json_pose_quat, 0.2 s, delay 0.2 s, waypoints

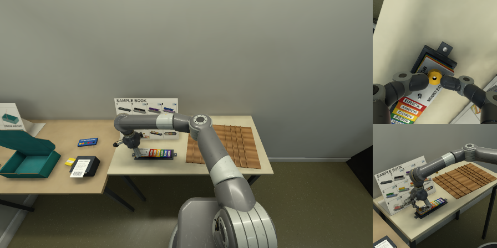R 503 477 53, -2 -1 -100, 89 46 -2, 16, tips 0 -21 159, 30 125 157, 0 18 161, -30 124 157. Base. Camera 17 157 896, 65 0 -76, 1 -100 0
{"arm": {"position": [0.503, 0.477, 0.053], "rotation": [0.005, -0.519, -0.855, 0.009], "gripper": 0.016, "thumb": [0.000, -0.021, 0.159], "index": [0.030, 0.125, 0.157], "middle": [0.000, 0.018, 0.161], "ring": [-0.030, 0.124, 0.157]}, "base": [0.000, 0.000, 0.000]}

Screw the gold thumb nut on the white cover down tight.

{"arm": {"position": [0.503, 0.477, 0.052], "rotation": [0.005, -0.553, -0.833, 0.009], "gripper": 0.001, "thumb": [0.000, -0.017, 0.156], "index": [0.030, 0.114, 0.165], "middle": [0.000, 0.010, 0.156], "ring": [-0.030, 0.114, 0.165]}}
